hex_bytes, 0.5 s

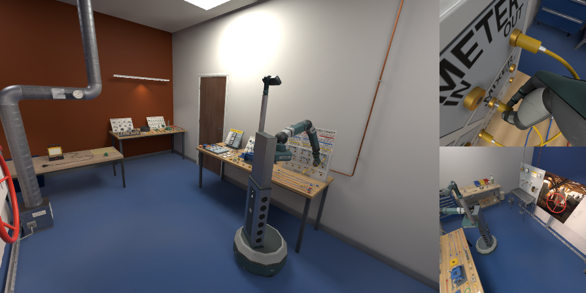R 1132 744 1960, -8 76 64, 60 55 -58, 2, tips 15 35 123, 16 59 126, 7 45 63. Base. Camera 1711, 2 28 96, 100 -5 0

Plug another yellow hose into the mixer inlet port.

8417F6817800800800FFF80180D7FD8027E67F3800800800800800800
